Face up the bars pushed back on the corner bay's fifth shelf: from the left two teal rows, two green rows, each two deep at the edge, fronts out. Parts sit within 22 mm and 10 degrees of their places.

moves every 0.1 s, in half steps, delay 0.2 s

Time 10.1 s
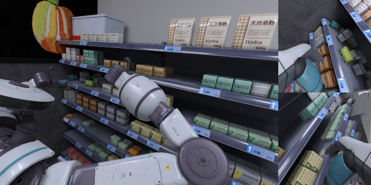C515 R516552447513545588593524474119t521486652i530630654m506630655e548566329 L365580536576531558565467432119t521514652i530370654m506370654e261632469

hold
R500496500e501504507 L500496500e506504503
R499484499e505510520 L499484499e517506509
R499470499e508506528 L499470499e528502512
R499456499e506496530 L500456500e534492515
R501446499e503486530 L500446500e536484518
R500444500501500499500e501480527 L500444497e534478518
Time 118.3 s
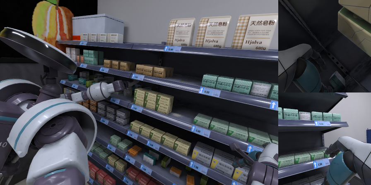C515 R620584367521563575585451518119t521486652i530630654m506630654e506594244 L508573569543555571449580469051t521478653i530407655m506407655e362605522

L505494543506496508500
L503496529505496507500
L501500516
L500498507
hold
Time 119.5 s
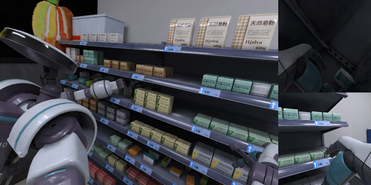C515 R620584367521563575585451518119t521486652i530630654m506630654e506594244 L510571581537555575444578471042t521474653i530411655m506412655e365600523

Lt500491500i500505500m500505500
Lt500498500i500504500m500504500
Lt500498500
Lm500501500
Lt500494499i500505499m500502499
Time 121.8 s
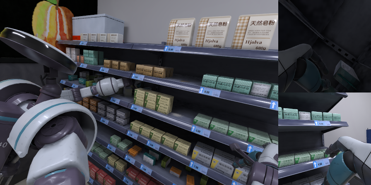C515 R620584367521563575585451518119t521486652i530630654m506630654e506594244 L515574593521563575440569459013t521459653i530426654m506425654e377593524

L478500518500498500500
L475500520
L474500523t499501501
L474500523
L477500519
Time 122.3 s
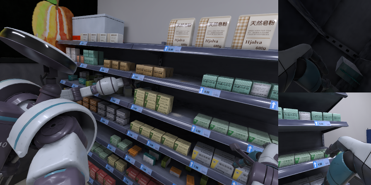C515 R620584366521563575585451518119t521486652i530630654m506630654e506594244 L511574597519564574439567458013t522458653i530426654m506425654e376592524

L481500515e480496502
L492500506t499501500e490494502
L500500500
L505500497
hold
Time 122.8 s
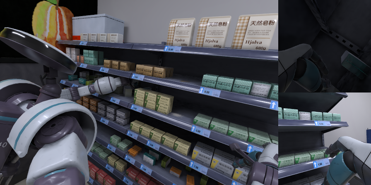C515 R620584367521563575585451518119t521486652i530630654m506630654e506594244 L506574601519564574439567458013t522458654i530426654m506425654e372592525

hold
hold
L500492503503500498500t500499500
L501486504507500495500
L501478504509500496500
L502478503511500495500
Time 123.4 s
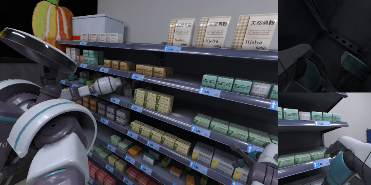C515 R620584367521563575585451518119t521486652i530630654m506630654e506594244 L507574601519564575439568458014t521459654i530426654m506425654e372592525

L501486494508502497500
L502500482504504499500
L500506468502506499500
L500510458502508496500
L500508448501512494500e472516498
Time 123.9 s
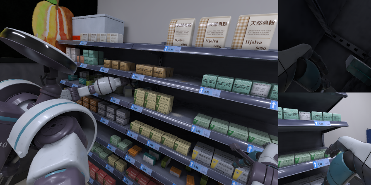C515 R620584367520563575585451518119t521486652i530630654m506630655e506594244 L507570600522558578441572463013t521458654i530426654m506425654e372593525

L504504439500514490500e469516497
L507500429497516485500
L510506424492516481500
L509504423489514478500
L504508422487512478500
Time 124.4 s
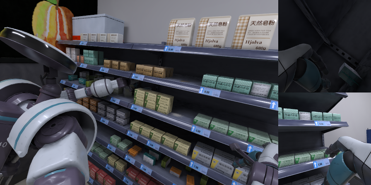C515 R620584367520563575585451518119t521486652i530630654m506630654e506594244 L508571586534556576443576470013t521458654i530426654m506425654e365598524

L495510423484508477500e484542487
L488512423483502480500e486540488
L477514418479494481500e492544486
L470518411475490481500e499550481
L455518407469484483500e502544482
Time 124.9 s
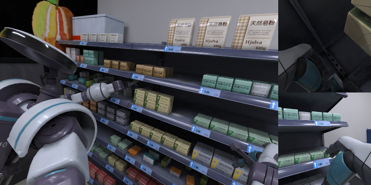C515 R620584367520563575585451518119t521486652i530630654m506630654e506594244 L509573566551556565455582465013t521458654i530426654m506425654e361608521

L440520410461480486500e501538484
L422520423454482491500e489528488
L406518439452484494500e473514492
L392516458452490497500
L386514473452496497500
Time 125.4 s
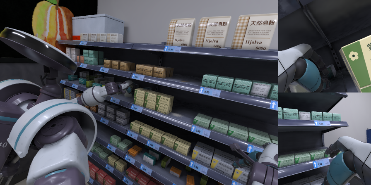C515 R620584366520563575585451518119t521486652i530630654m506630654e506594244 L496578543553566553473573437013t521458654i530426654m506425654e359619516

L383508487456504497500
L383502497461510496500e379486485
L386500504468514496500e365480478
L391496508474516494500e359476467
L398496511480518492500
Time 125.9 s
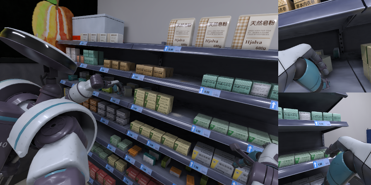C515 R620584367520563575585451518119t521486652i530630654m506630655e506594244 L468582535556579526476545414013t521458654i530426654m506425654e338620513

L403494514486518490500
L410496514489518491500
L414496514493516490500
L423496512495514493500
L430498512498514494500
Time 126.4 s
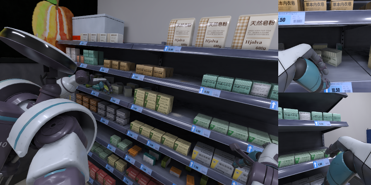C515 R620584367520563575585451518119t521486652i530630654m506630655e506594244 L443582537563577504465533412013t521458654i530426654m506425654e303614502

L437498515499512496500
L440500513499510496500
L445498512500508497500
L444500510500508497500
L441500510502510496500
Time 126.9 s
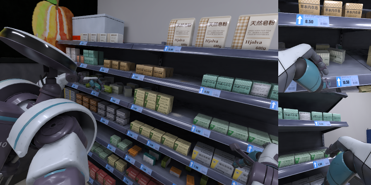C515 R620584366520563575585451518119t521486652i530630654m506630654e506594244 L426581539567574495457533416013t521458654i530426654m506425654e281606488

L438502509502510496500
L433502508503510498500
L431504507505510497500
L437504505504510495500
L448504502502508496500
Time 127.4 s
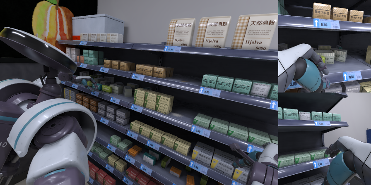C515 R620584367520563575585451518119t521486652i530630654m506630654e506594244 L410581541569572492452537420013t521458654i530426654m506425654e277616477

L461502503502506499500
L472502502502506499500
L484500501
hold
hold
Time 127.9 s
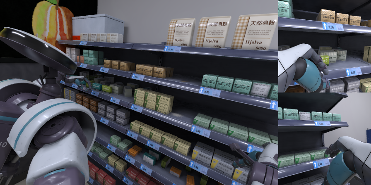C515 R620584367520563575585451518119t521486652i530630654m506630654e506594244 L398581542571570489448541425013t521458654i530426654m506425654e278627471

hold
B500502500
B498508500
B496516500
B495524500
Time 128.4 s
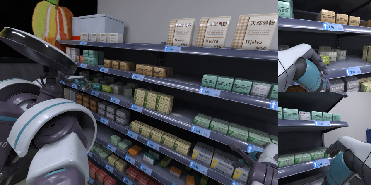C515 R620584367520563575585451518119t521486652i530630654m506630654e506594244 L397581542571570489448541425013t521458654i530426654m506425654e278627470

B494530500
B493533500
B493532500
B494528500
B495521500
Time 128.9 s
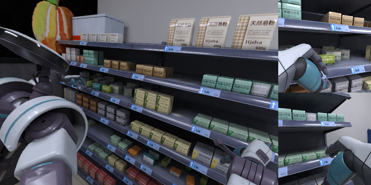C515 R608584372520563575585451518119t521486652i530630654m506630655e495594249 L386582547571570489448541425013t521458654i530426654m506425654e266627475

B497513500
hold
hold
hold
hold
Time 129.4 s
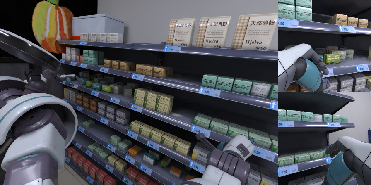C515 R598584375521563575585451518119t521486652i530630654m506630655e486594253 L376582551571570488448541425013t521458654i530426654m506425654e257627479

hold
hold
hold
hold
L506500505503498500500t500501500
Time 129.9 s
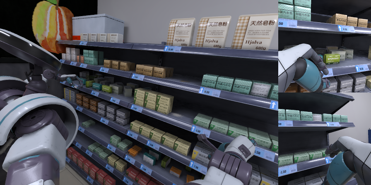C515 R599584375521563575585451518119t521486652i530630654m506630655e486594253 L377582550571570489448541425013t521458654i530426654m506425654e258627479

L511500512504494502500t500504500i500496500m500497500
L519500521507492503500t500508500i500492500m500493500
L526500526510490503500t500510500i500490500m500490500
L532500531515486504500t500511499i500489500m500489500
L539500534519484506500t500511499i500489500m500489500
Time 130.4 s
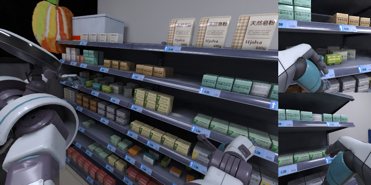C515 R599584375521563575585451518119t521486652i530630654m506630654e486594253 L379582553570571493450542425020t521462654i530422654m506422654e257625480

L548498537523484506500t500511500i500489500m500489500
L552496539529482507500t500511500i500490500m500490500
L552492539533480506500i500493500m500493500
L547486536539480504500e533510530
L536480534543480506500e543530526
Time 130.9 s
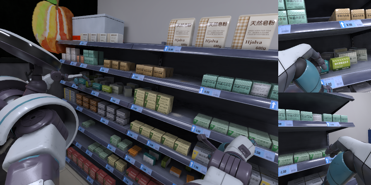C515 R599584375521563575585451518119t521486652i530630654m506630654e486594253 L389581563566574514457553427055t521479653i530404654m506404654e258617487

L524478534545480508500
L515482538539480510500
L511490541530482511500
L511496541519484513500
L509498538509486513500
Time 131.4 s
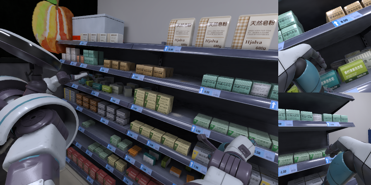C515 R599584375521563575585451518119t521486652i530630654m506630654e486594253 L397576574556567549464573442062t521483653i530401654m506401654e267621494

L506500530502490510500
L503500522499492506500
L502500510
hold
hold
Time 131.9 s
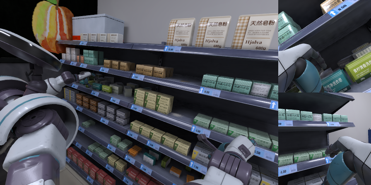C515 R599584375521563575585451518119t521486652i530630654m506630654e486594253 L398575583544567560463574444062t521483653i530401654m506401654e273621500

L503500505497498502500
L506500513493496505500
L511502519490494507500
L514504524485494510500
L517504525482494513500
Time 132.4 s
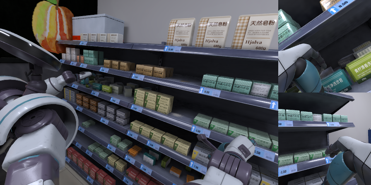C515 R599584375521563575585451518119t521486652i530630654m506630654e486594253 L399575584542569559463573442062t521483653i530401654m506401654e276620502

L518504522479496515500
L519508516475496517500
L516508513473498517500
L514510510474498516500
L509512506477500516500
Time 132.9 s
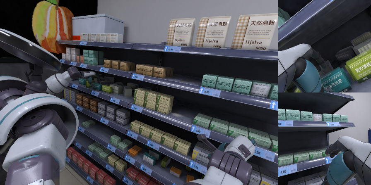C515 R599584375521563575585451518119t521486652i530630654m506630654e486594253 L403578590530582549458557429062t521483653i530401654m506400654e285614512

L505512504480500514500
L501508502485500510500
L500504500492500506500
hold
hold
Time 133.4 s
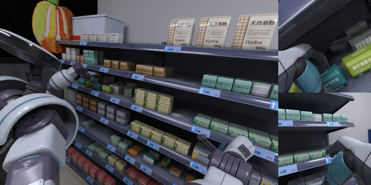C515 R599584375521563575585451518119t521486652i530630654m506630654e486594253 L404581591519593532453537420062t521483653i530401654m506400654e294609519

Lt500497500i500502500m500501500
L501502502t500494500i500505500m500505500
L501504502
L500506500t500496500i500505500m500505500
Lt500497500i500505500m500505500
L500504500t500497500i500505500m500505500
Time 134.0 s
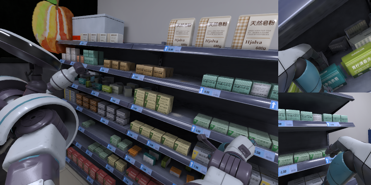C515 R599584375521563575585451518119t521486652i530630654m506630654e486594253 L404581591518593531453536420054t521478653i530405655m506404654e295609519

Lt500497500i500505500m500505500
Lt500497500i500505500m500505500
Lt500497500i500499500m500499500
Lt500497500i500498500m500498500
Lt500496500
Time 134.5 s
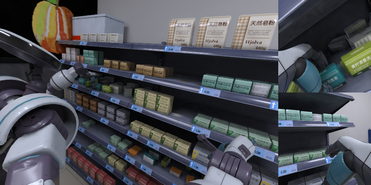C515 R599584375521563575585451518119t521486652i530630654m506630655e486594253 L404582591518593531453536420042t521474653i530412655m506412654e295609519

Lt500496500
Li500504500m500502500
Lt501488497i500510498m500505499
L497494500503500498500t502479495i500515497m500508498
L495488496507500495500t502478494i500514496
L489484491513498494500t502477494i500515497m500508498
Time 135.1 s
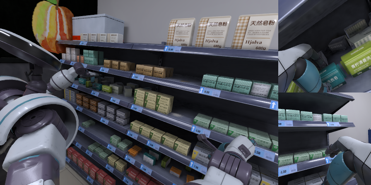C515 R599584375521563575585451518119t521486652i530630654m506630654e486594253 L404582591518593531453536420037t522469653i530413654m506412654e295609519

L485484489514498492500t502476494
L485486489514500492500
L488488489510502493500
hold
L496498498502500499500
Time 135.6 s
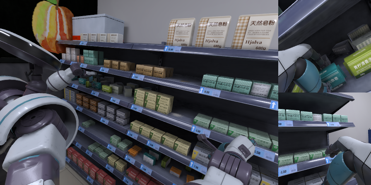C515 R599584375520563575585451518119t521486652i530630654m506630654e486594253 L402579589524588541456547424035t522469653i530414654m506413654e289610515

hold
hold
L494498492503500498500
L487498485506500498500e471494486
L474498474508502497500
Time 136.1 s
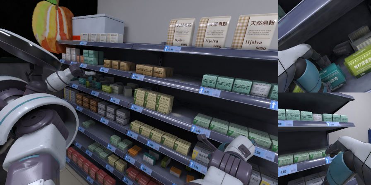C515 R599584375520563575585451518119t521486652i530630654m506630655e486594253 L401579589525587542456549425035t522469653i530414654m506413654e287610514

L464494466
L452494460502504499500
L444494461498504501500
L433496474495502503500
L428494492493502505500
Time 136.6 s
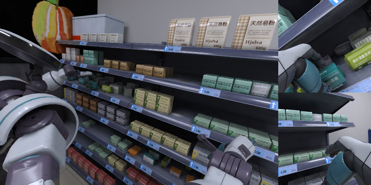C515 R599584375520563575585451518119t521486652i530630654m506630654e486594253 L393578581527585545455552428035t522469653i530414654m506413654e275608508

L426494510
L431492524497502502500
L431492534498502501500
L427490542502502499500
L417494553503502498500
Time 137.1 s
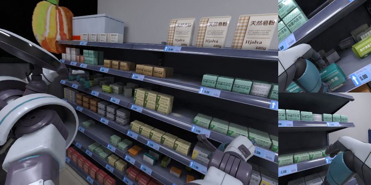C515 R599584375520563575585451518119t521486652i530630654m506630654e486594253 L375577582526587542453549427035t522469653i530414654m506413654e258598497

L411498565505502497500
L410502570507502495500
L416508571507500495500
L424508573508500494500
L437508574510500493500
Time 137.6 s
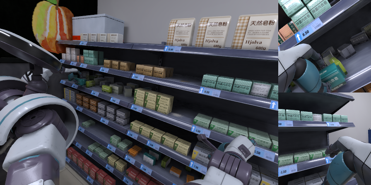C515 R599584375520563575585451518119t521486652i530630654m506630655e486594253 L354577597530585544452553430035t522469653i530414654m506413654e256607491

L456506573508500494500
L474506567508500497500
L492508555
L503512539501500502500
L507514524497500502500
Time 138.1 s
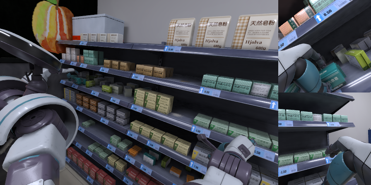C515 R599584375521563575585451518119t521486652i530630654m506630654e486594253 L342579615534581548454559434035t522469653i530414654m506413654e258610491

L508518514497500502500
hold
L503504500
hold
hold
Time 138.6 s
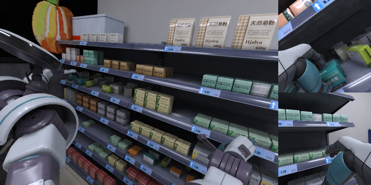C515 R599584375521563575585451518119t521486652i530630654m506630655e486594253 L343582620533582547453557433035t522469653i530414654m506413654e259607494

Lt501488497i500508498m500504499
L500500500t501500500i500501500m500501500
L500498500t500501500i500499500m500499500
L500494500
L500488500t500500499i500499500m500499500
L500480500i500499500m500499500
L500474500t500504500i500495500m500495500
L499476498t500508500i500492500m500493500
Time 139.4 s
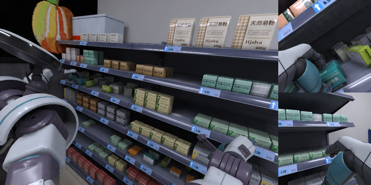C515 R599584375521563575585451518119t521486652i530630654m506630655e486594253 L343581620533582547453557433040t521472653i530412655m506412654e259606494

L498488494505498497500t500507501i500494500m500495500
L496498488509496491500t500503500i500499500
L493502480511492485500m500501500
L490496475511490480500t500499500
L495498472507486475500
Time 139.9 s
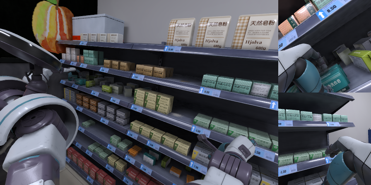C515 R599584375520563575585451518119t521486652i530630654m506630655e486594253 L343577619534580550455560434054t521479653i530405655m506405654e259607494

L501496470504482471500
L511496470498478465500
L518494473492476461500
L523490474489474456500
L529488472488470452500
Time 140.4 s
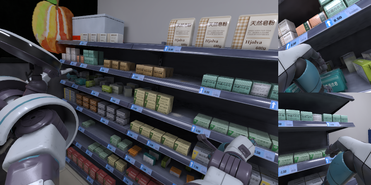C515 R599584375521563575585451518119t521486652i530630654m506630655e486594253 L343575612544568559480571433052t521478653i530406655m506406654e265628487

L535486473487468450500
L539484472487468450500
L544480472489466449500
L548478474490466451500
L553480478492468457500
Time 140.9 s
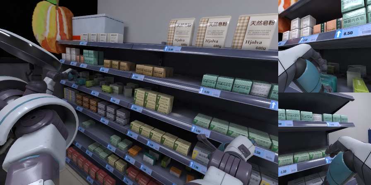C515 R599584375521563575585451518119t521486652i530630654m506630654e486594253 L350571606554553565527562427051t521478653i530406655m506406654e290649489

L559480483495468462500
L569484491497468468500
L580488500500468476500
L585498509501468487500
L581510519502468499500
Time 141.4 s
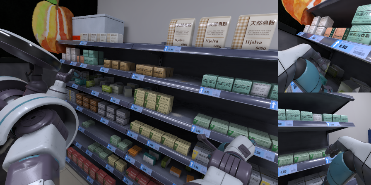C515 R599584375521563575585451518119t521486652i530630654m506630655e486594253 L362565601551536578567540437051t521478653i530406655m506406654e328660494

L566520525500470507500
L550528529499472513500
L528530527498478511500e530496501
L514530524496482508500e518496502
L503526518493486505500e511496502
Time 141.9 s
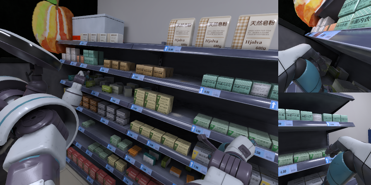C515 R599584375520563575585451518119t521486652i530630654m506630654e486594253 L378568606530534589582539458051t521478653i530406655m506406654e353660494

L499520513494492502500
L499510506497496500500
hold
L500500500
hold
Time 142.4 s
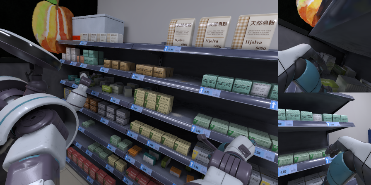C515 R599584375520563575585451518119t521486652i530630654m506630654e486594253 L379573610519539590585540465051t521478653i530406655m506406654e356659494

L500502500t500502500i500498500m500498500
L501506502497498500500t500505500i500495500m500495500
L501512504t500505500i500495500m500495500
L500520507494498499500
L499526508492498499500
L499528508492498499500
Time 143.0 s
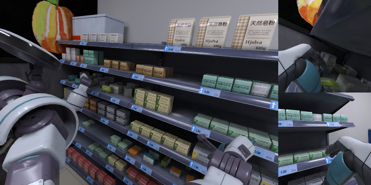C515 R599584375521563575585451518119t521486652i530630654m506630654e486594253 L379574611518539590585539465059t521482653i530402655m506402654e357659494

L500528507492500499500
L502524506493500500500
L503516505494500502500
L502508503
hold
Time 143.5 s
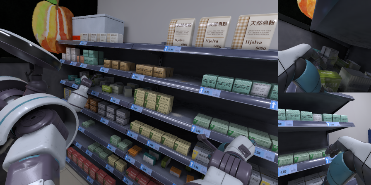C515 R599584375521563575585451518119t521486652i530630654m506630654e486594253 L379581612518545587586536464061t521483653i530401655m506401654e359660493

L500500500
hold
Lt500497500i500502500m500502500
L500502500t500493500i500505500m500505500
L500504500t500494500
L500504500t500495500i500505500m500505500
L500504500t500496500i500505500m500505500
